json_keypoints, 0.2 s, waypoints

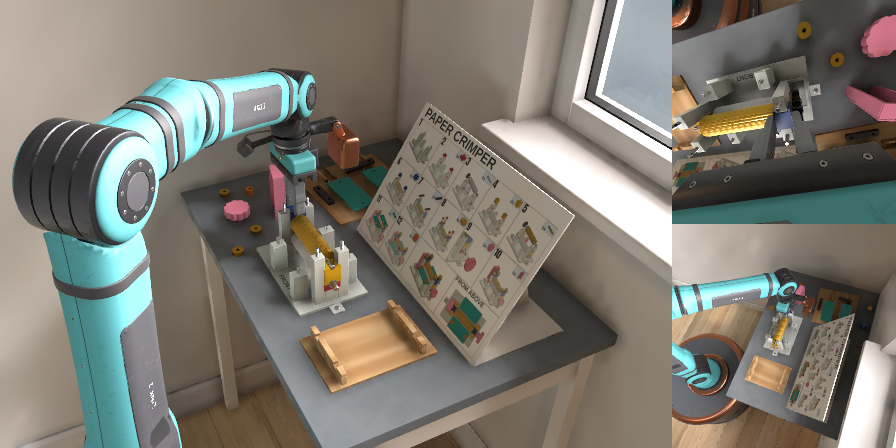R 563 251 122, -3 -7 -100, 29 95 -8, 23. Camera -136 -617 903, 54 59 -60, 73 -68 0
{"arm": {"points": [565.9, 259.7, 242.0, 556.6, 230.9, 124.0, 568.9, 271.5, 120.8]}}

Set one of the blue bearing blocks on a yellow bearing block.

{"arm": {"points": [566.7, 260.3, 241.8, 555.3, 226.1, 124.5, 570.3, 275.7, 120.1]}}
